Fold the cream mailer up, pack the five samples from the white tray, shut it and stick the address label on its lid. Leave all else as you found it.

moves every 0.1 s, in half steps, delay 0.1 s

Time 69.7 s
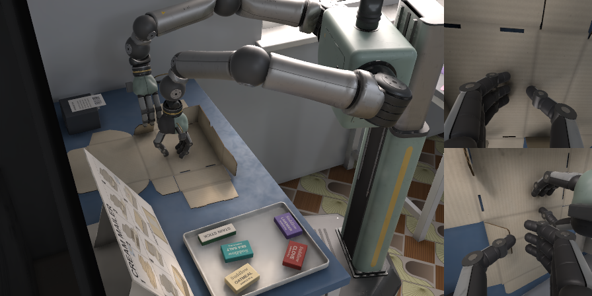C538 R446733579513592462532460414012t500488640i523518645m500518645r477518645e507654634 L464748559495600499406495468025t500523645i523479646m500480647r477478647e520646514

R505558497494500497500t500502500i500495499m500495499r500495499
R500560504t500502500i500495499m500495499r500495499
R502552504497500499500t500504499i500496499m500495499r500495499
R502530499t500504499i500496499m500495499
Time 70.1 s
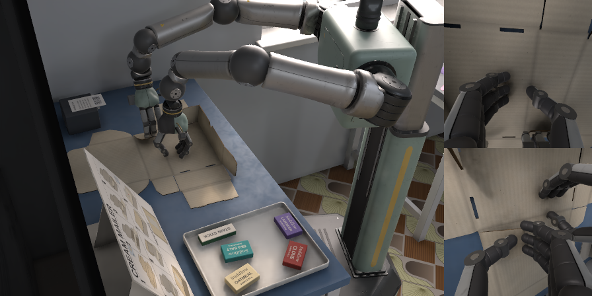C538 R447746578515590459531456415003t500491640i523512644m500512644r477512644e506663634 L464748559495600499406495467026t500523645i523479647m500479647r477478647e520646514

Rt500504500i500496500m500496500r500496500
Rt500504500i500496500m500496500r500496500 Lm500496501r500499501
R503494501
R502464504505500502500t500497501i500503500m500502500r500503500
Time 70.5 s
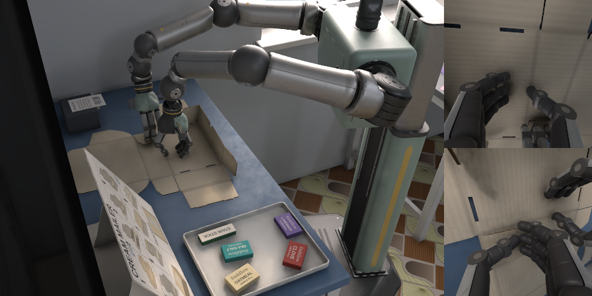C538 R447747578515590459531456415000t500495640i523507644m500509645r477507644e506663634 L464748559495600499406495467026t500523645i523479647m500479647r477478647e520646514

R498432508511500503500t500485504i500513502m500512501r500513502
R494418519512500505500t500477505i500519503m500515502r500520503
R490424535512500505500t500479504i500517502m500516502
R485438552511500503500 Lm500495501r500500501
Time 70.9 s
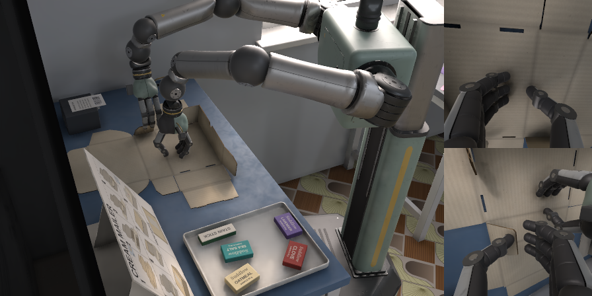C538 R445731583512593466532464412026t500478644i523523646m500522646r477523646e507652634 L464748559495600499406495467026t500523645i523479646m500479646r477478647e520646514

R482452555511500503500e507462480
R488472536m500503500r500502500
hold
hold
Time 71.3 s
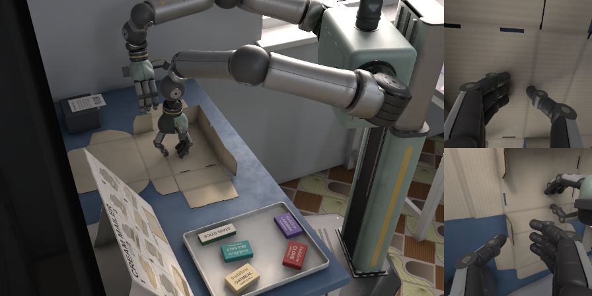C538 R442725591510595471532469411039t500471645i523528646m500527647r477527647e508647632 L464748560495600499406495467026t500523645i523479646m500478646r477478647e520646514

hold
Lm500496501
hold
R503498521t500503500i500497500m500497500r500497500 Lr500500501
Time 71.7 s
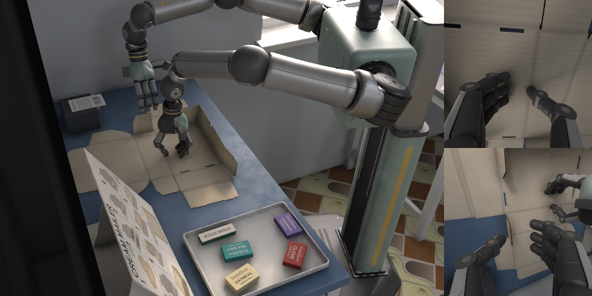C538 R442725591511595471533469411039t500471645i523528646m500528646r477528647e508647632 L464748560495600499406495468027t500523645i523479646m500478646r477478647e520646514

R499496557t500505499r500497499
R497494586497500499500t500501500i500499500m500499500r500498500
R498498592496500497500t500502500i500499500m500499500r500498500 Lm500497501
R499508590496500497500t500510498i500495499m500495499r500494499 Lr500501501
